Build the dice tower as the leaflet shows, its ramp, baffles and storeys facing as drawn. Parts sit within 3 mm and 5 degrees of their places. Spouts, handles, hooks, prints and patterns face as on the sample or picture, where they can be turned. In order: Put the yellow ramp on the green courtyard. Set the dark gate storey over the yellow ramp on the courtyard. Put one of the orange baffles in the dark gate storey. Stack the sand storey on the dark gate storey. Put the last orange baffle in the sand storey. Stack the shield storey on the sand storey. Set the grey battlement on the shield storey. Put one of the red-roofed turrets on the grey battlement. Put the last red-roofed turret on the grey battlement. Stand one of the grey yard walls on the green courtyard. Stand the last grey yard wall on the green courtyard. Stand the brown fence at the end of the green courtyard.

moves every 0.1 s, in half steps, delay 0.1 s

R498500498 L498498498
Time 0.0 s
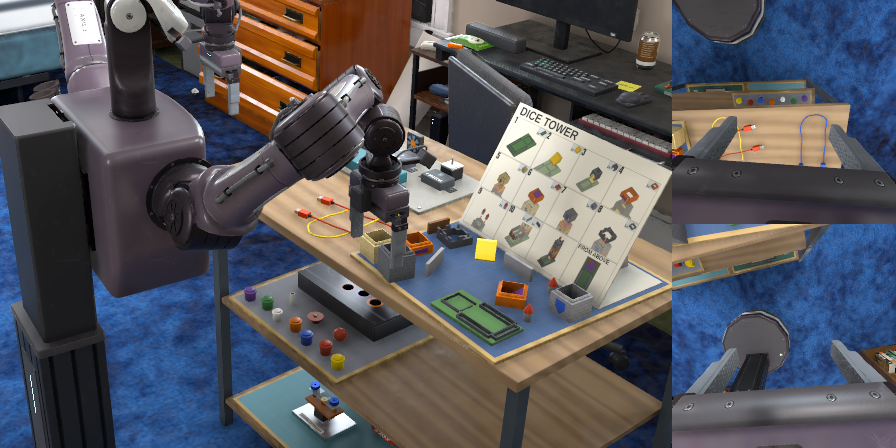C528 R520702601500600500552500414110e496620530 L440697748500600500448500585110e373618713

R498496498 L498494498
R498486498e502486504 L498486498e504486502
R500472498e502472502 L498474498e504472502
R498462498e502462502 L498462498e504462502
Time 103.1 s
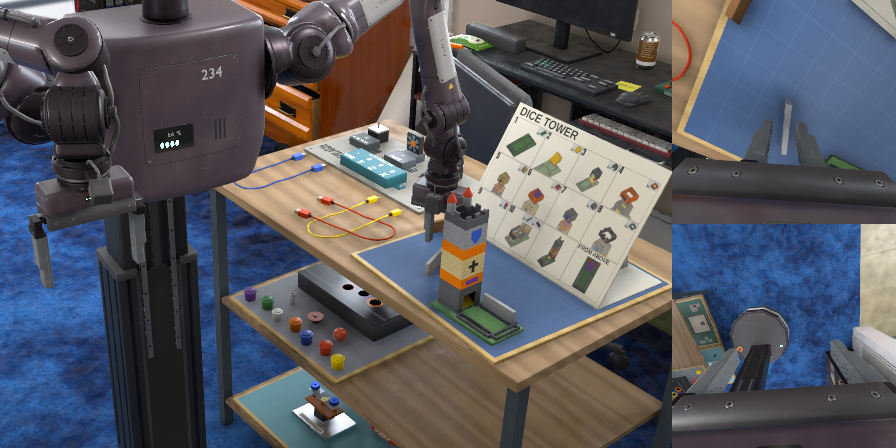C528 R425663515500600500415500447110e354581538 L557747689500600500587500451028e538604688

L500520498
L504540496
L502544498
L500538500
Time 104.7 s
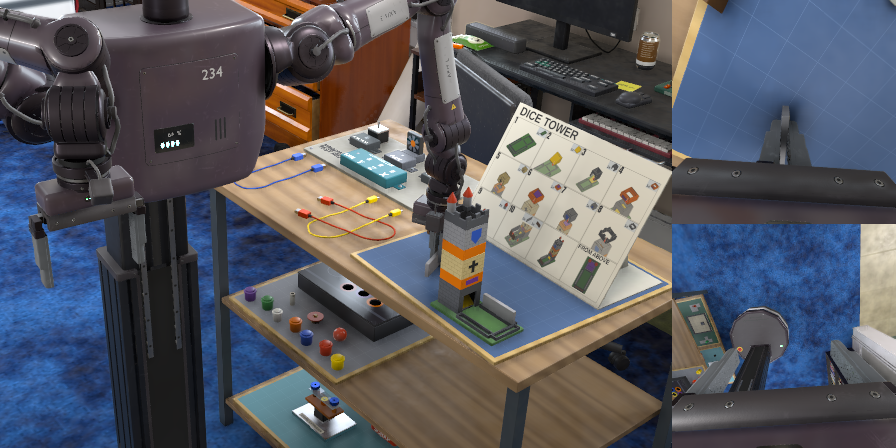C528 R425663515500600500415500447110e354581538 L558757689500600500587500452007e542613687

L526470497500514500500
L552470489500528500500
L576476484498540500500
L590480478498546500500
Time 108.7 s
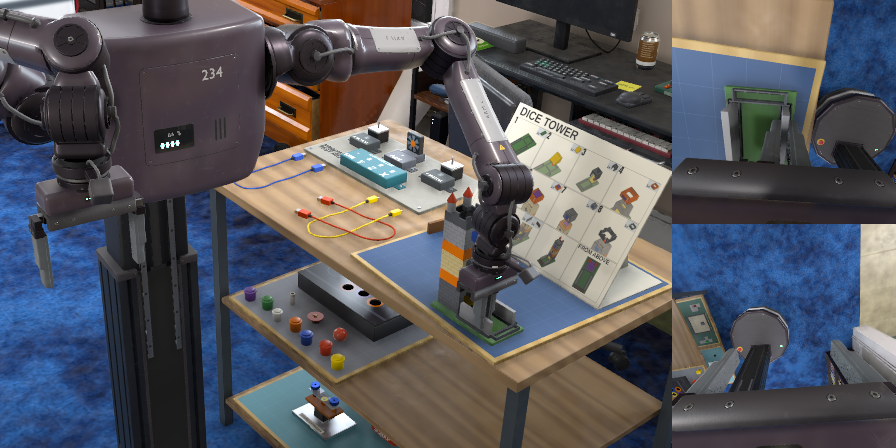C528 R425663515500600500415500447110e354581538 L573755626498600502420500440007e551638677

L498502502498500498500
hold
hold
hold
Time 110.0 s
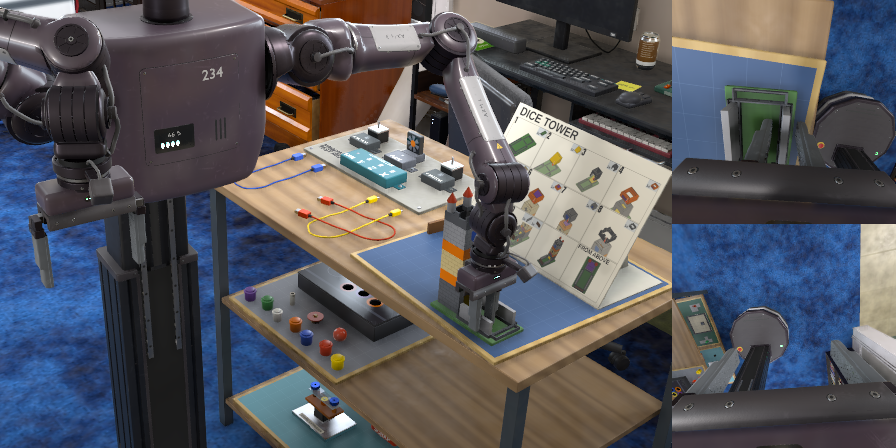C528 R425663515500600500415500447110e354581538 L573755626500600500420500440028e551636678

L518458514500492500500
L539470529500484500500
L559478545500474500500
L573484562500468500500
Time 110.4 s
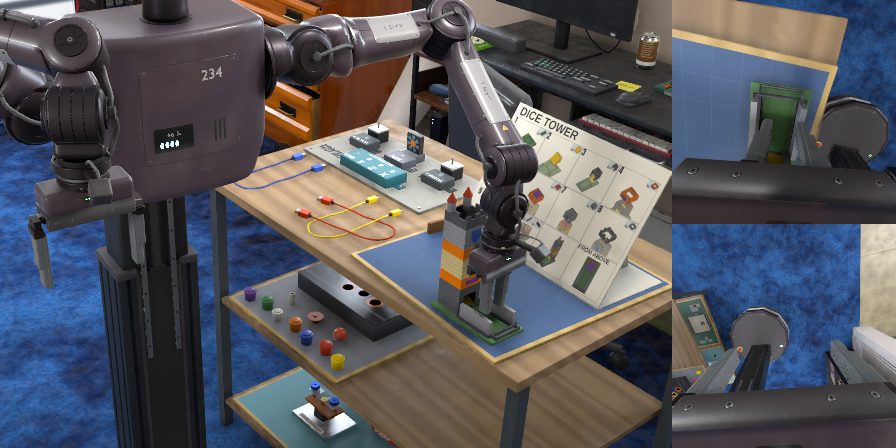C528 R425663515500600500415500447110e354581538 L579747630500600500426500433028e551629679

L574486572500466500500
L570486576500466498500
L558486581500466498500
L546484591500464500500e494488508
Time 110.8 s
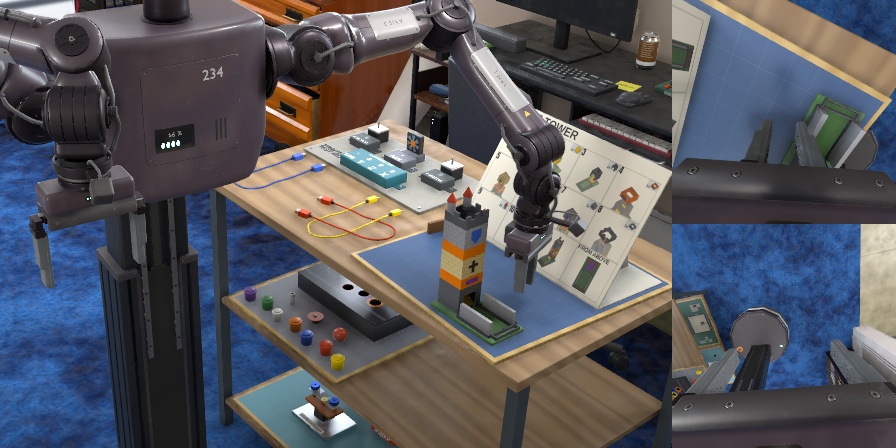C528 R425663515500600500415500447110e354581538 L596745646500600500446500416028e550626680

L524484597500464500500e490476512
L504486600500466498500e488466512
L486488602500466498500
L472490601500466500500
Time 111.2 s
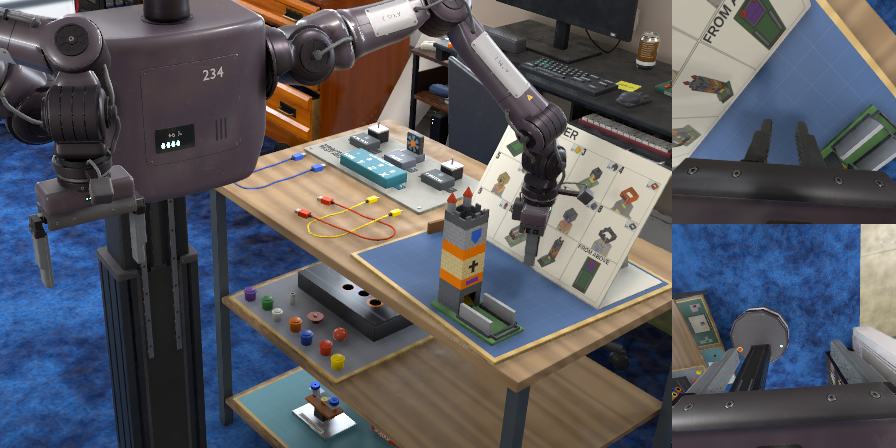C528 R425663515500600500415500447110e353581538 L600742668500600500471500404028e548620682

L462494599500466500500
L456500597500466500500
L450504593500466500500
L444508589500466500500
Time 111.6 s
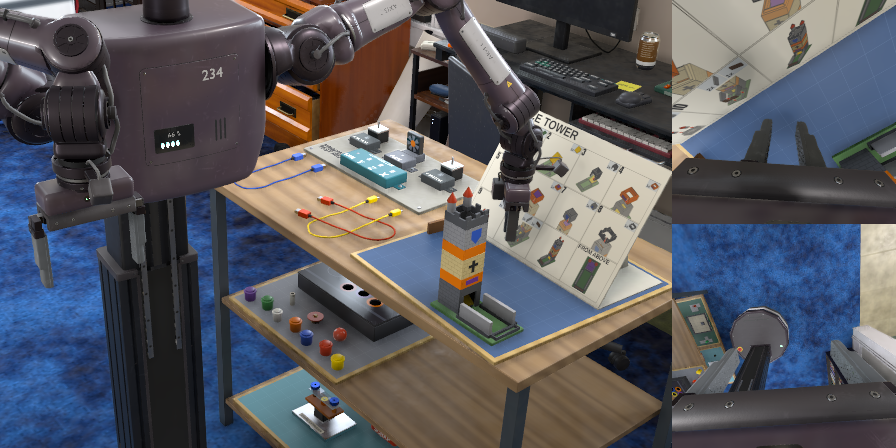C528 R425663515500600500415500447110e354581538 L594741687500600500494500400028e544612685

L438510587500466500500
L436510583500466500500
L432510581502464500500e484500520
L428510576502466500500
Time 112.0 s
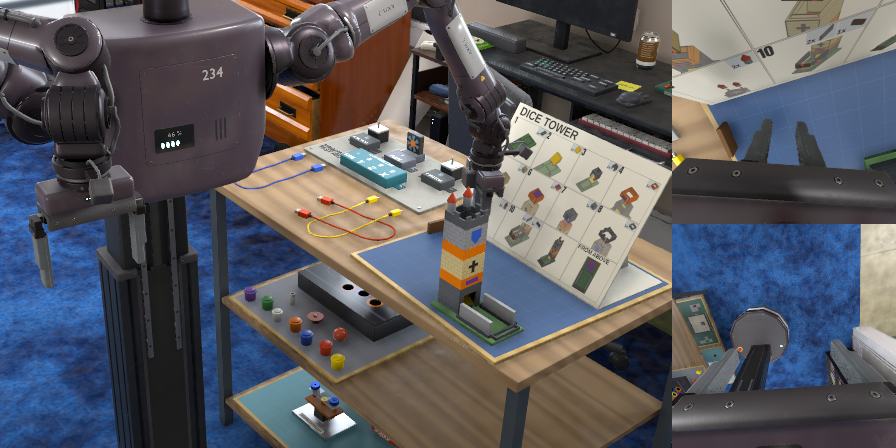C528 R425663515500600500415500447110e354581538 L579744709500600500524500403028e541610688

L429512568500468500500
L435512559500472500500
L449512545500478498500
L463512531500484498500
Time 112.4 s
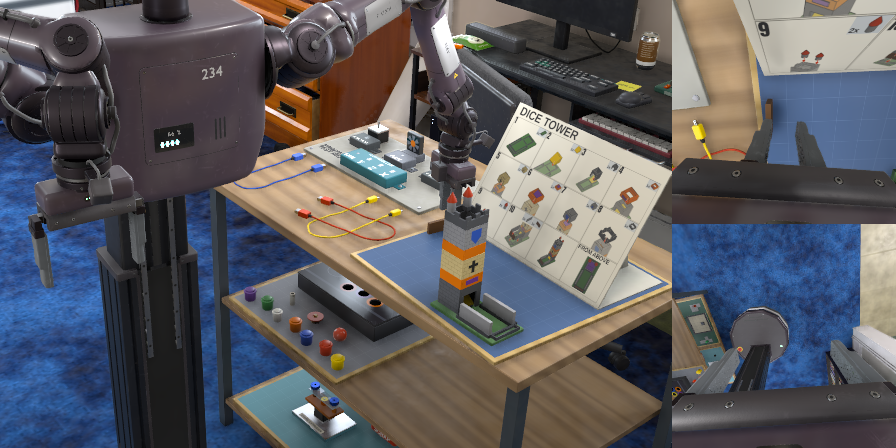C528 R425663515500600500415500447110e354581538 L566747722499600500545500411028e538611692

L480506516500492500500
hold
hold
L496520498
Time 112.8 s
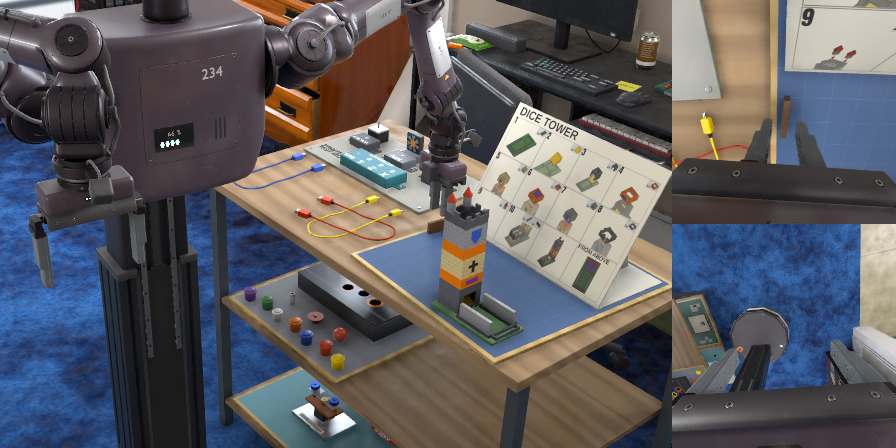C528 R425663515500600500415500447110e354581538 L561748726500600500551500414028e537613693

L496538496500502500500
L498542496
L498534500
L498518500
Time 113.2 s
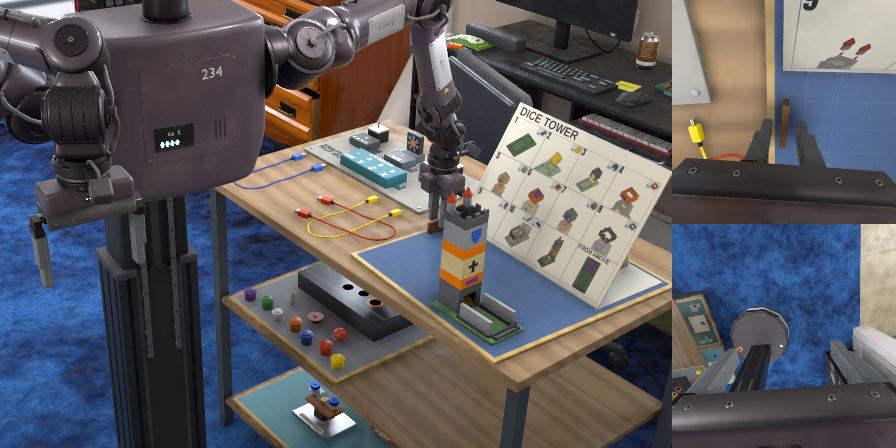C528 R425663515500600500415500447110e354581538 L561756726500600500550500414028e540619692

hold
hold
hold
L498500502500500500479
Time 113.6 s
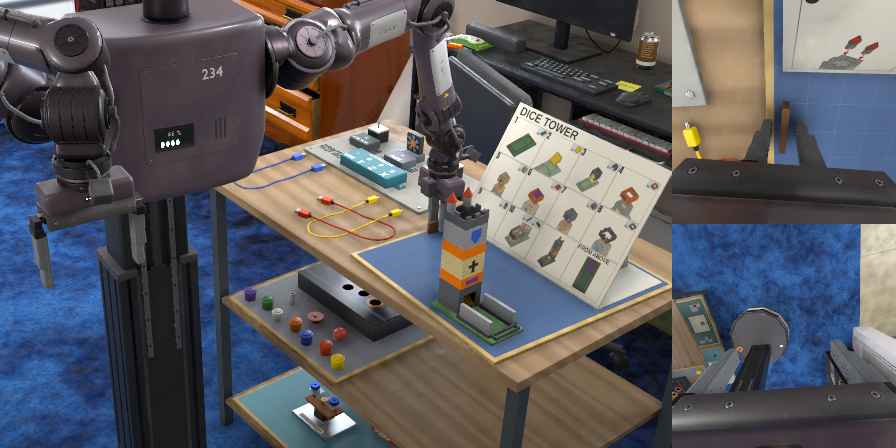C528 R425663515500600500415500447110e354581538 L561758726500600500550500414028e541622691

hold
hold
hold
hold
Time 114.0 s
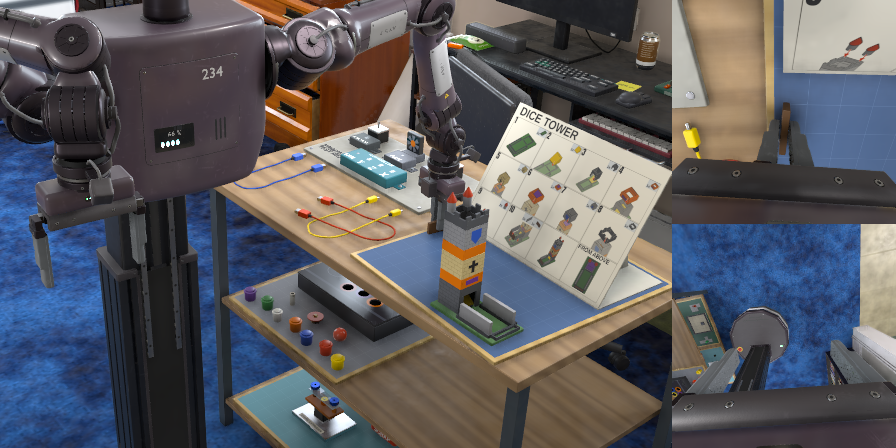C528 R425663515500600500415500447110e354581538 L561758726500600500550500414008e542622691

hold
L498494500
L504476496
L512456490
L535444475502498498500
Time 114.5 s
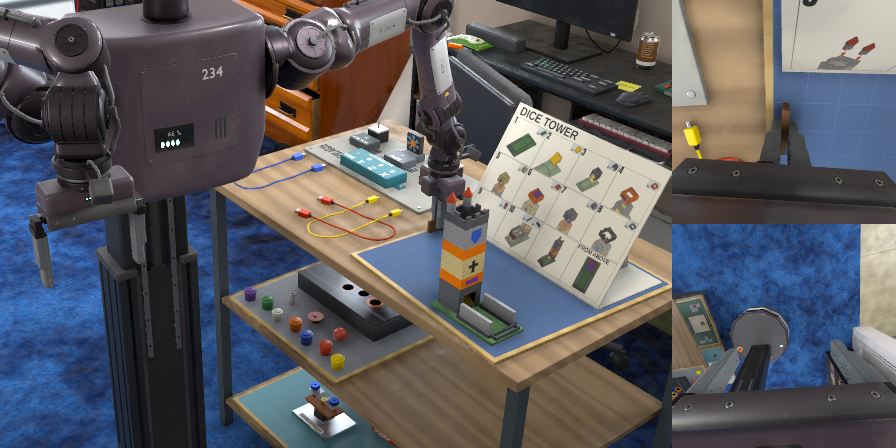C528 R425663515500600500415500447110e354581538 L562756725500600500550500414007e541620691

L557440459
L567444447500498498500
L569450441500496498500
L569456437
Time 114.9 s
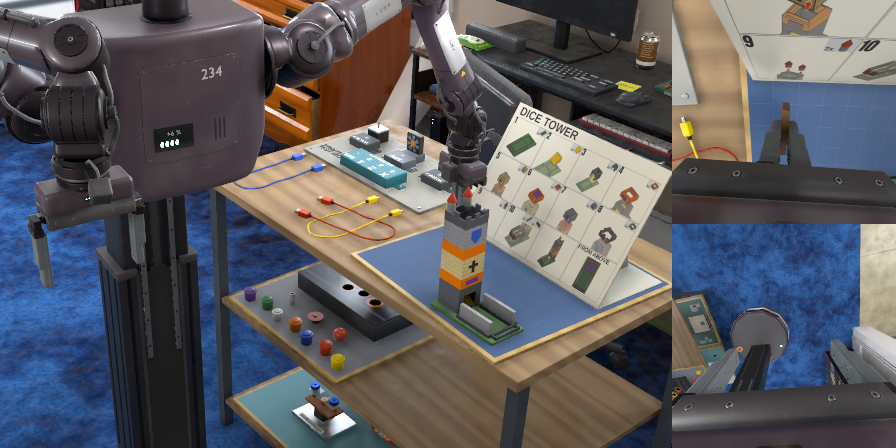C528 R425663515500600500415500447110e354581538 L573743717501600501552500414007e537609691

L569458435502498498500
L568464429502496498500
L564474425
L560488419500498498500
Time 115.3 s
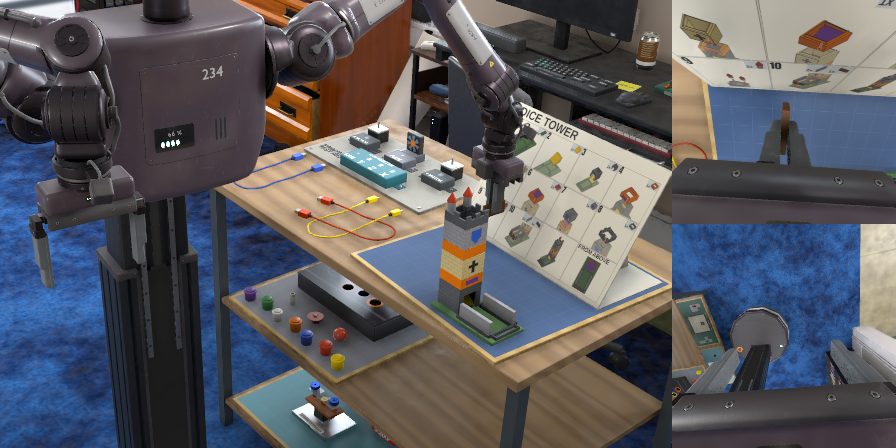C528 R425663515500600500415500447110e354581538 L589734702502600502554501416007e538605688

L556500413500498498500
L550506411500498498500
L542508407502496498500
L532510403
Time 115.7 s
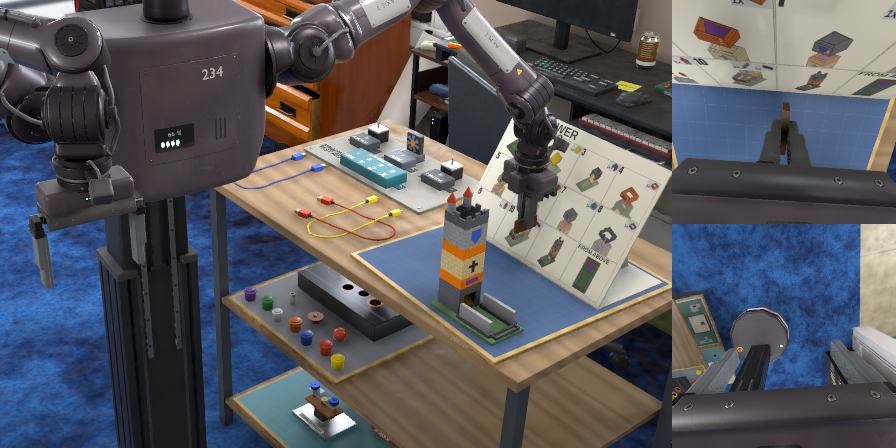C528 R425663515500600500415500447110e354581538 L602734683503600502555500417007e544611685

L524512402500498498500
L508514402500498496500
L488516402502498496500
L470516403502498498500
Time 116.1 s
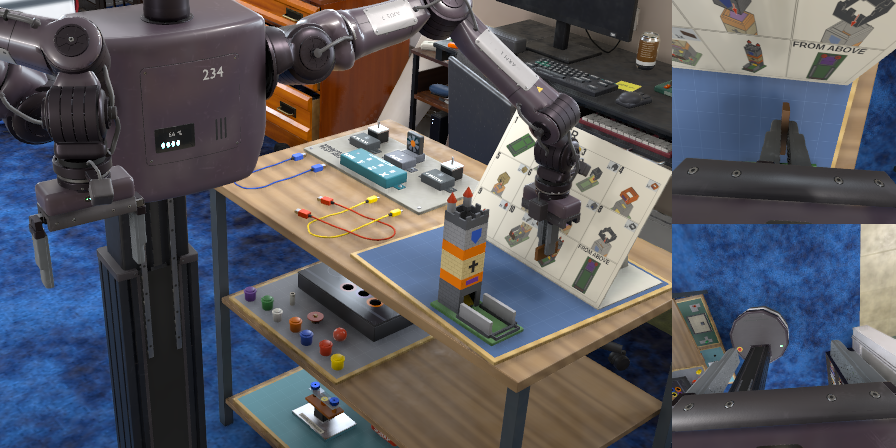C528 R425663515500600500415500447110e353581538 L607737661504600504557500418007e548622682

L454514407500496498500
L442514413
L436516421500498498500
L435514431
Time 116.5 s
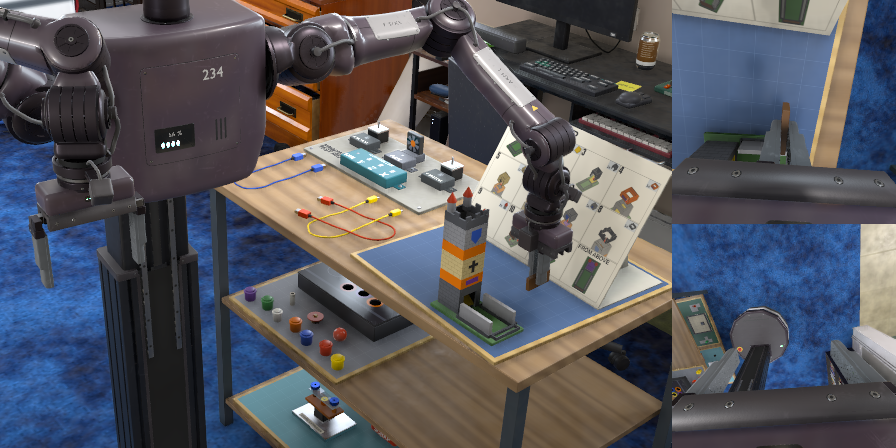C528 R425663515500600500415500447110e353581538 L598741640506600505559500419007e550629679

L439514439500498498500
L451514455
L465514469500498500500
L482508486
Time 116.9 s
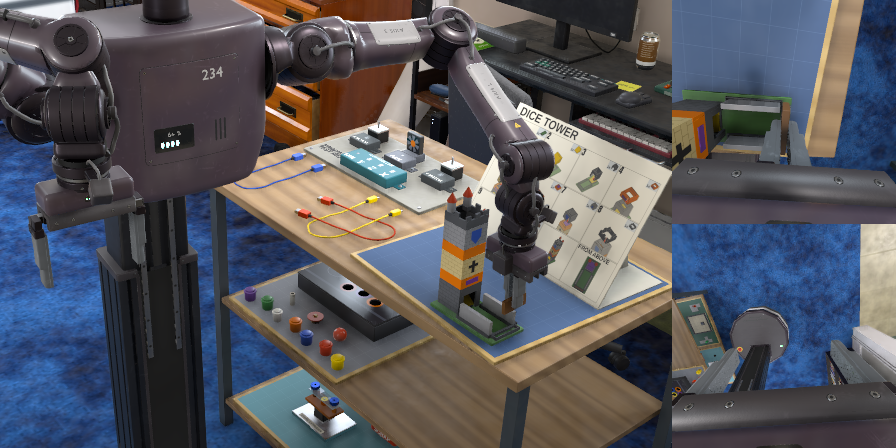C528 R425663515500600500415500447110e353581538 L586744626507600505560500420007e551634677

hold
hold
L496498502
hold
